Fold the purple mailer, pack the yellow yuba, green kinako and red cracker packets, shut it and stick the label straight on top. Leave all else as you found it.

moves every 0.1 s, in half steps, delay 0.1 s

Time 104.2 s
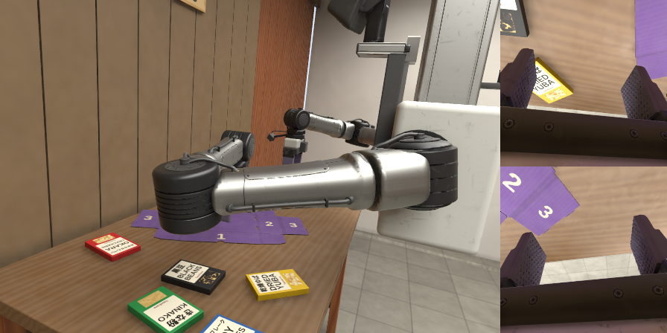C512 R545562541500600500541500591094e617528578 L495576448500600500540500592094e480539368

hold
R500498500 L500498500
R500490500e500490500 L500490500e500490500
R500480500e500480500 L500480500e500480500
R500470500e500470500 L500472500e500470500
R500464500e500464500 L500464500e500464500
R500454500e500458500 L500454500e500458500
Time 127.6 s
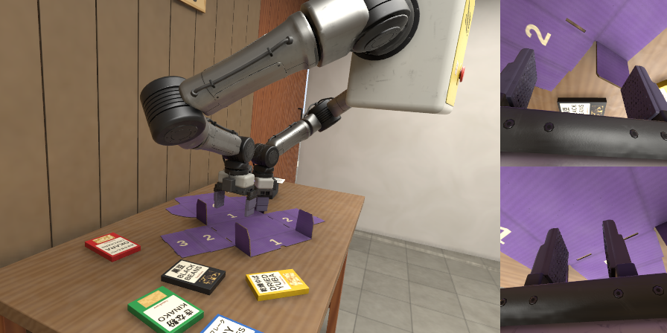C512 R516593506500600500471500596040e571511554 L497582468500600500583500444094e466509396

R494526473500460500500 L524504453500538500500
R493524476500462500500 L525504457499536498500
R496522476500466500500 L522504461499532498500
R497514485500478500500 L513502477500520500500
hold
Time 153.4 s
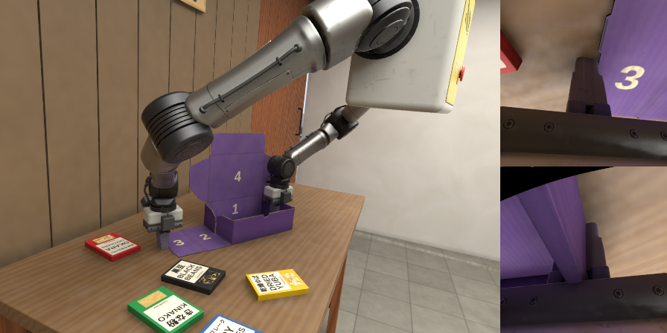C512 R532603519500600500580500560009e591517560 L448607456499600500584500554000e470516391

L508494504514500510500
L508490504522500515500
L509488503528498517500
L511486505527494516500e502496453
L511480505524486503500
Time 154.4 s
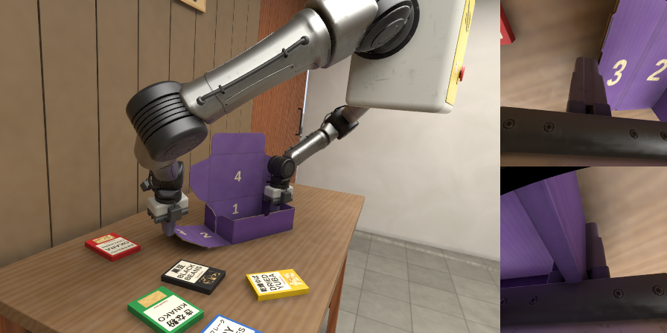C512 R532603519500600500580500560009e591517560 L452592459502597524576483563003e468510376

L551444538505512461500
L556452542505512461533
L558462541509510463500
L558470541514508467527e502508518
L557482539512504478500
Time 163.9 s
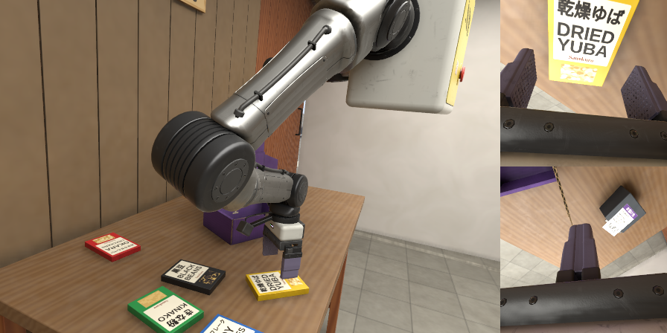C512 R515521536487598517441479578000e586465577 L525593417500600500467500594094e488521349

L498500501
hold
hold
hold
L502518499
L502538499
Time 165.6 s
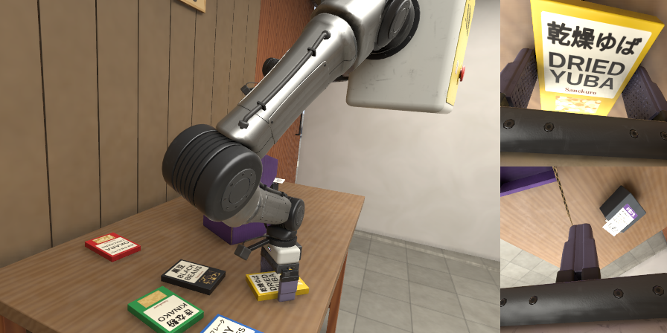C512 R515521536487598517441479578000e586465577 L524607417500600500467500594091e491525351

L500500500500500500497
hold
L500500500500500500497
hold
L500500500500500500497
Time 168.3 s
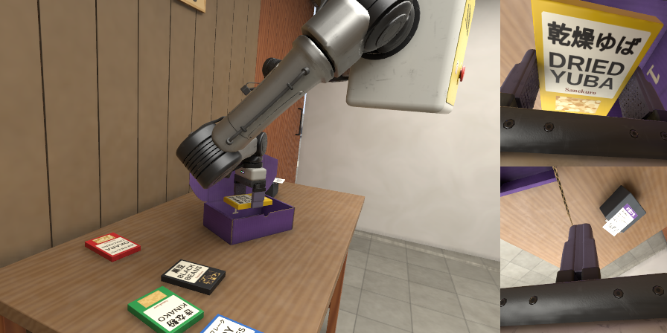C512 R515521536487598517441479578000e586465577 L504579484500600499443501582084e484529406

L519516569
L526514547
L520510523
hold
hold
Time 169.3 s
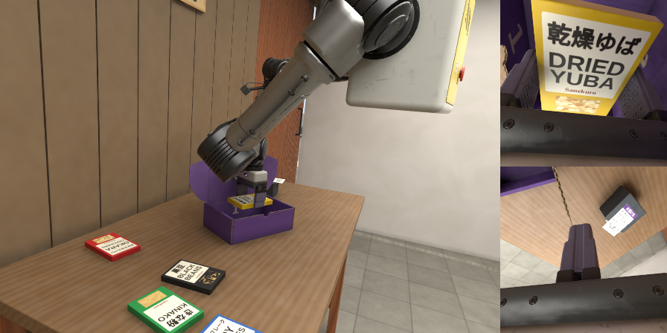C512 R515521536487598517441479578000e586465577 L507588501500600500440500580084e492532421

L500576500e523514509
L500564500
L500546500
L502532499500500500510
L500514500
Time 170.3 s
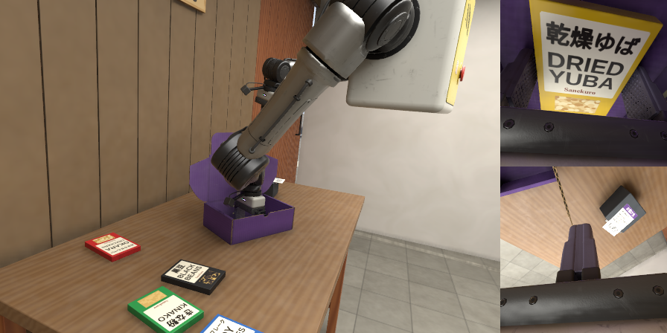C512 R515521536487598517441479578000e586465577 L507606501500600500440500580094e498535423

L500476500
L500450500
L497420499e467482490
L497402495e461476488
L493408478500506500500e458476477
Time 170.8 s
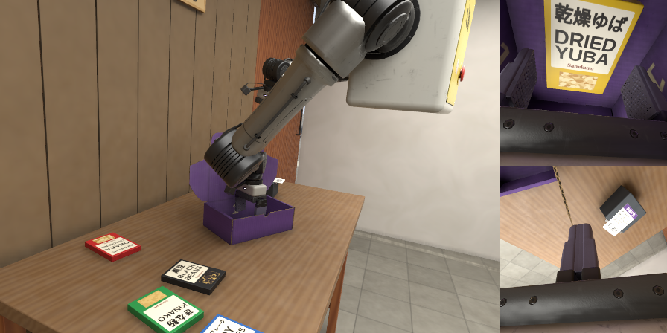C512 R515521536487598517441479578000e586465577 L507591500500600500440500580094e492532421

L487428458499512498500
L476458427497522499500
L466480405498532501500
L463492390500536500500
L462496388499536498500e455470393
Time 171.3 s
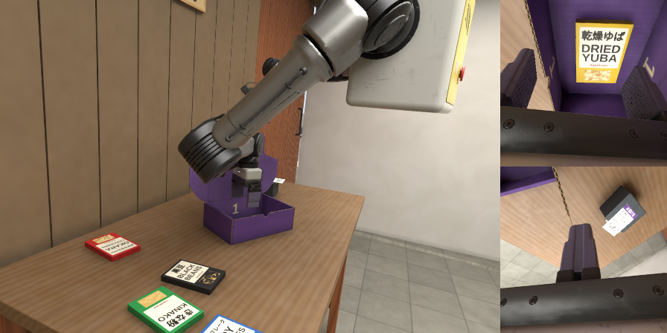C512 R515521536487598517441479578000e586465577 L502580484499600500456500590094e483528408

L463496390499534498500e459464395
L462496391500534500500e467460395
L463498390500536500500e474458395
L462500388497536499500e481452395
L462500391497534499500e488448398
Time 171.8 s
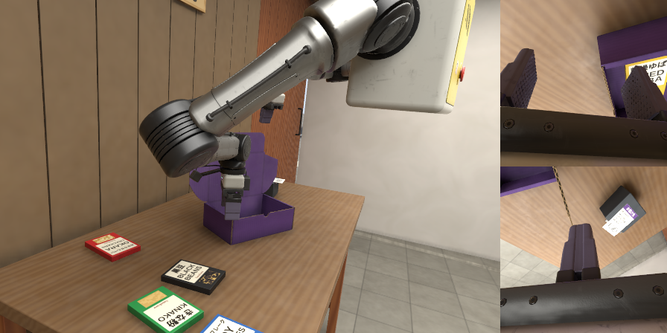C512 R515521536487598517441479578000e586465577 L491579452500600500490500600094e473517374

L462502391500534500500
L462506391500536500500
L463506390500536500500
L463506393500534500500
L462506391500534500500
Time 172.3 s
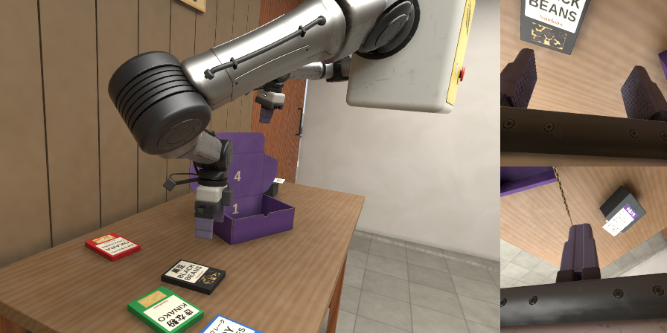C512 R515521536487598517441479578000e586465577 L481580424500600500522500598094e474502349

L463506390499536498500
L463506390499536498500
L462506391498536501500
L462506396498534501500
L470506414500528500500
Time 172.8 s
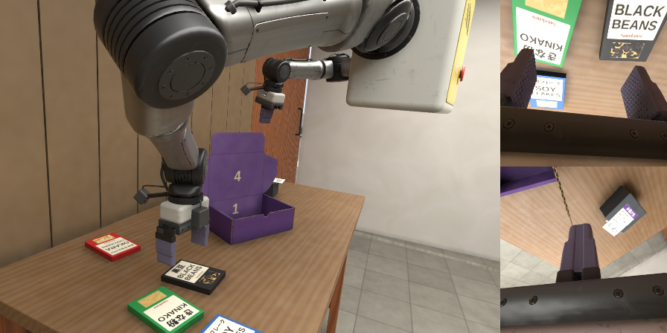C512 R515521536487598517441479578000e586465577 L472581398500600500549500587094e478489333

L478504438500520500500
L489502469500510500500
L496500491
L500500500
L500500500
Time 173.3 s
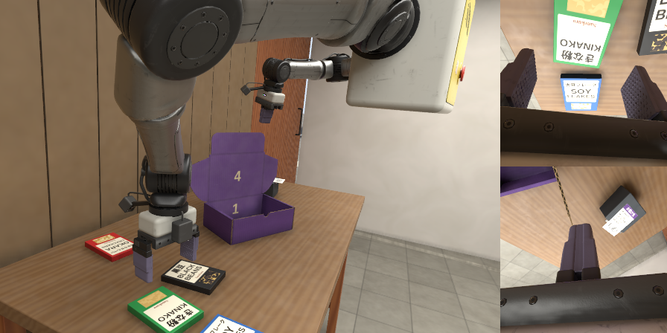C512 R515521536487598517441479578000e586465577 L468582387500600500559500581094e482482327

L500504500
L500522500
L500544500e491524518
L500564500e488534525
L498572501
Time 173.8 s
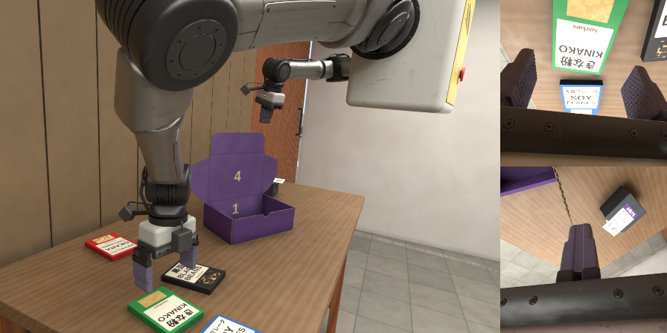C512 R515521536487598517441479578000e586465577 L468588387500600500559500581094e481484329

L500574500
L500570500
L502554499
L500536500
L499518498
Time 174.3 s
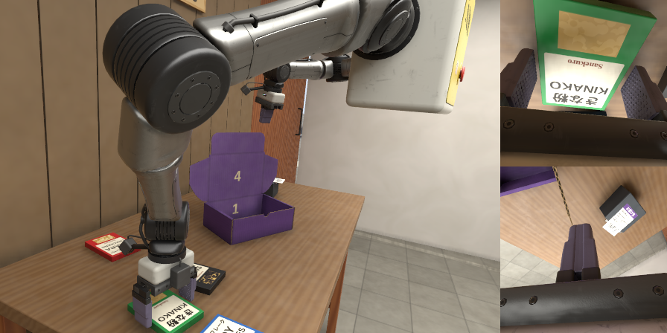C512 R515521536487598517441479578000e586465577 L468606387500600500559500581094e479496336

hold
hold
L500500500500500500497
L500500500
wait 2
L500500500500500500497
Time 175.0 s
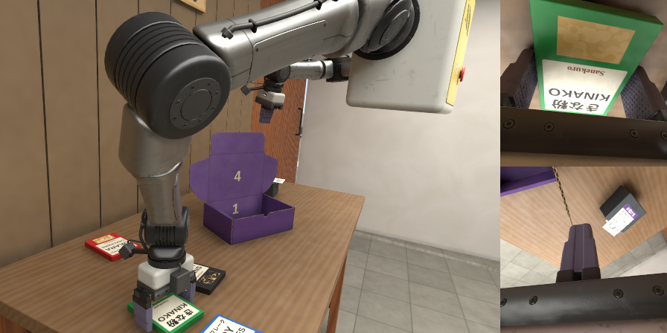C512 R515521536487598517441479578000e586465577 L468607387500600500559500581091e479497337

hold
L500500500500500500497
hold
L500500500500500500497
hold
L500496500
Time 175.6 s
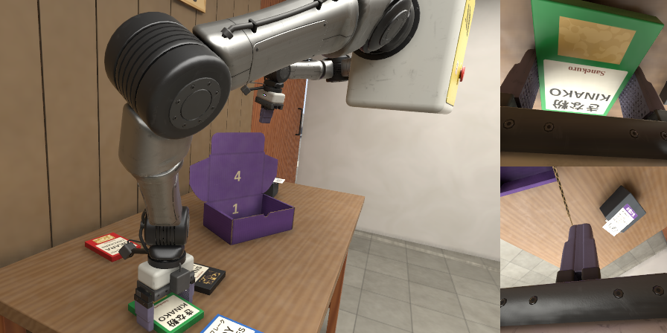C512 R515521536487598517441479578000e586465577 L468607387500600500559500581084e479497337

L500476500
L500450500
L498418501
L501398504500498500500
L507402524500492500500
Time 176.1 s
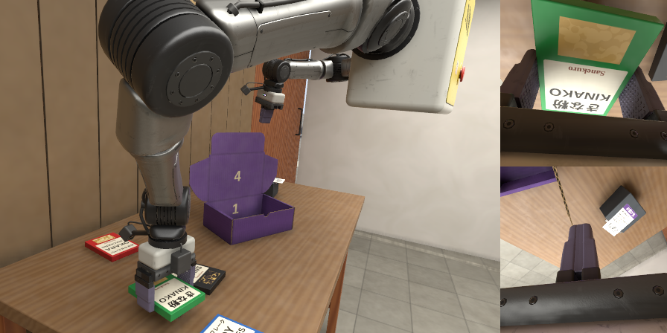C512 R515521536487598517441479578000e586465577 L468591387500600500559500581084e480487330

L516420547500486500500
L526450576500476500500
L533476593500466500500e475534543
L537492607500462500500
L538496612500460500500
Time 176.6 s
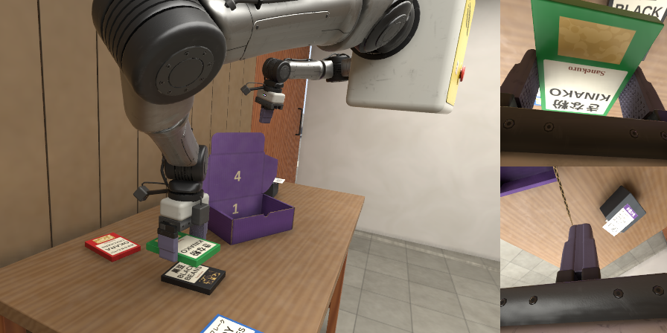C512 R515521536487598517441479578000e586465577 L474579406500600500538501592084e476491337

L538498612502462499500
L540498611502462499500
L540498611500462500500e485564589
L538498612500462500500e487560597
L535498611500462500500e494558600
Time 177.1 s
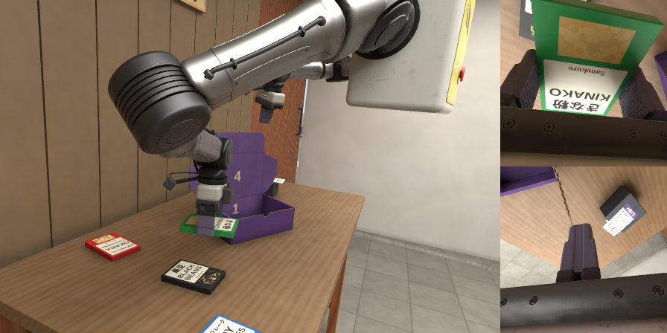C512 R515521536487598517441479578000e586465577 L485578436500600500504500600084e472508359

L535498611500462500500e501558600
L535498611500462500500e508554603
L533500612502462499500e515548605
L531500612501462502500e520542607
L529500613501462502500e526538608
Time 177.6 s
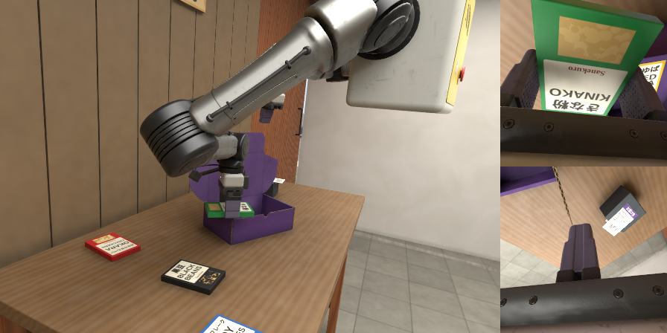C512 R515520536487598517441479578000e586465577 L493578462500600500473500596084e473519381

L529500613500462500500e531532609
L531502612502462499500e536526606
L536506608500466500500e541522605
L542510599501474502500e546518599
L543514579501486502500e542514578
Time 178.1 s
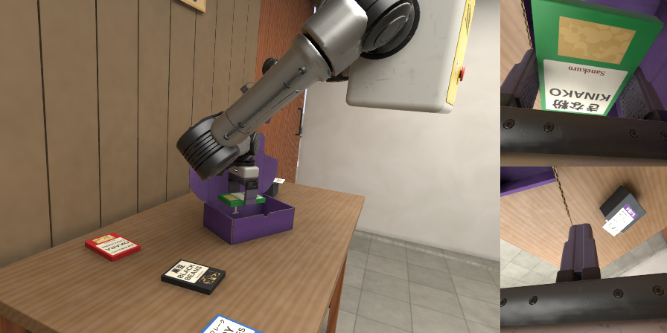C512 R515521536487598517441479578000e586465577 L502580493500600499442500581084e485528414

L535516553e533508553
L521510524
L507502507
hold
hold
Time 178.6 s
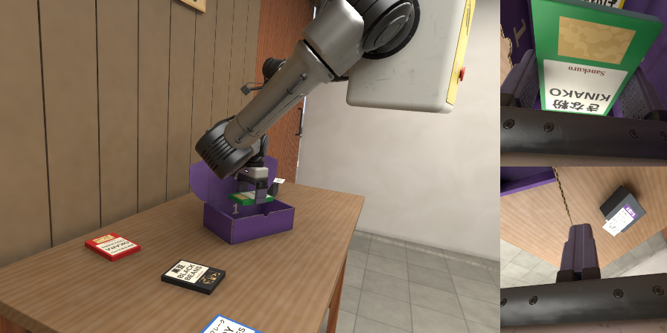C512 R515521536487598517441479578000e586465577 L508582501500600500440500580084e489529422

hold
hold
L500518500
L500538500
L502558499
L500566500
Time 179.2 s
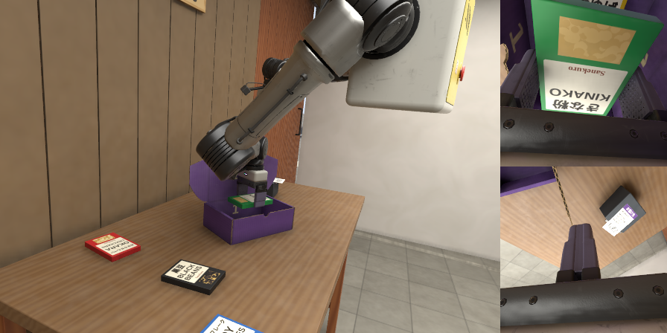C512 R515521536487598517441479578000e586465577 L507587501500600500440500580084e492531421

L500564500
L500552500e513508506
L500536500
L498524501500498500510
L500514500
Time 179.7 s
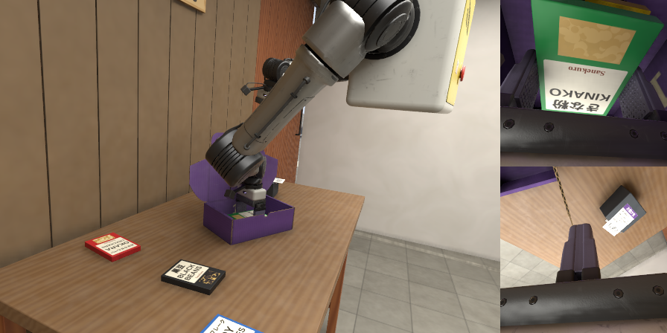C512 R515521536487598517441479578000e586465577 L507601501500600500440500580084e496534423

hold
hold
hold
hold
L500496500
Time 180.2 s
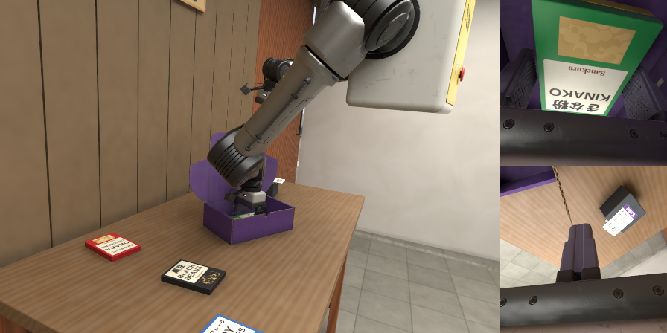C512 R515521536487598517441479578000e586465577 L507602501500600500440500580094e496534423

L500478500
L500454500
L497426499
L492408496500502500500e463476488
L477418479500510500500e453472476
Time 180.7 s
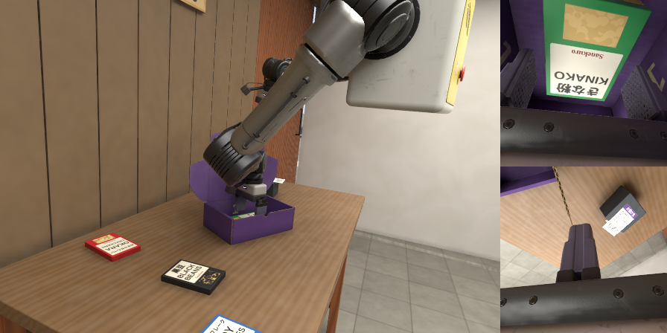C512 R515521536487598517441479578000e586465577 L507591500500600500440500580094e491531421

L461444459500520500500e449472459
L442472438499528498500
L427486426499534498500
L421494420500536500500
L421496420500538500500
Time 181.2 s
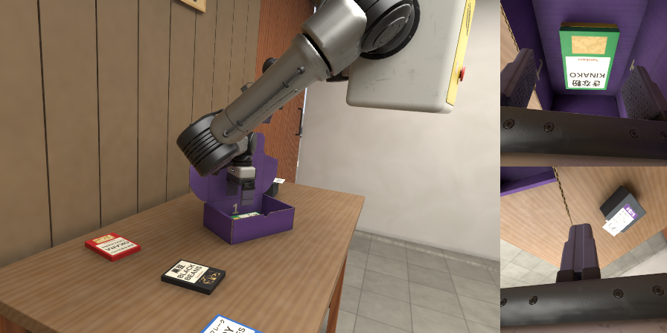C512 R515521536487598517441479578000e586465577 L496580489500600500456500590094e480525409

L422496422500538500500e456460423
L419496424500538500500e461456427
L413498430500538500500e469458434
L409500438500538500500e475460444
L404502446500538500500
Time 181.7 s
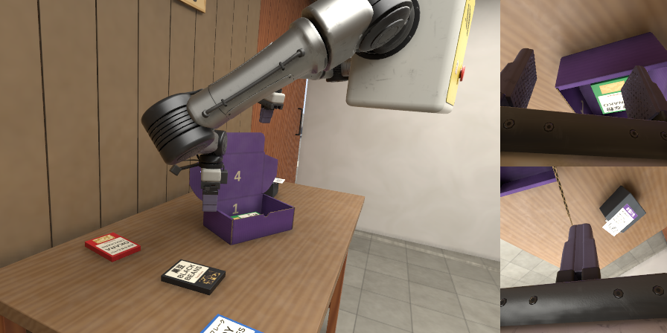C512 R515521536487598517441479578000e586465577 L472579467500600501493499600094e469513386

L399502452498538501500
L397506460498536501500
L394506467500536500500
L394506470500538500500
L394506470500538500500
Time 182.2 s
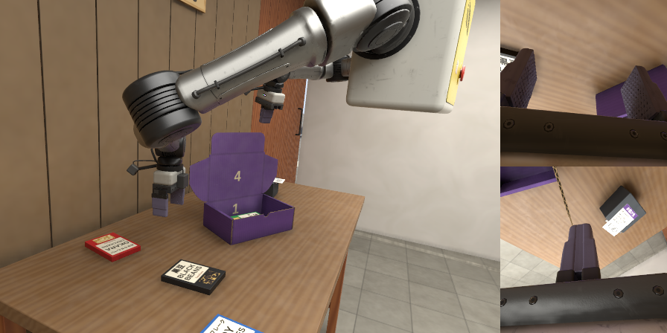C512 R515521536487598517441479578000e586465577 L445580456500600500526500597094e465507382

L394508470500538500500
L397512472500536500500
L412526476501532502500
L436544483501524502500
L466556492498514501500
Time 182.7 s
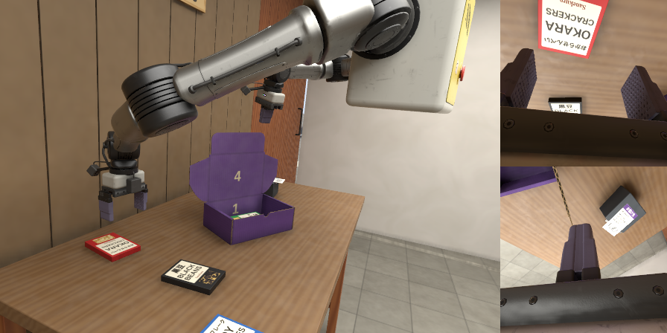C512 R515521536487598517441479578000e586465577 L419584449500600500554499584094e464506390

L489554498
L498536501
hold
L500500500
hold
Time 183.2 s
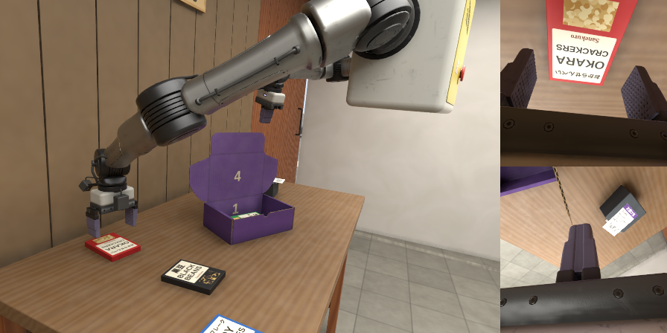C512 R515521536487598517441479578000e586465577 L416593448500600500558500582094e466510395

hold
hold
hold
L498518501
L498538501500498500500
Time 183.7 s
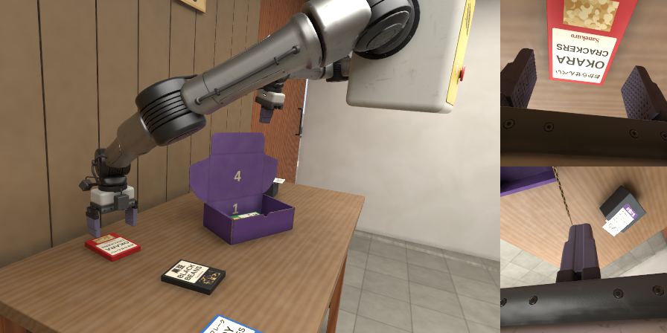C512 R515521536487598517441479578000e586465577 L416594448500600500557500582094e467510396

L499552503
L498554501500498500500
L497544499500498500500
L500530500
L500516500
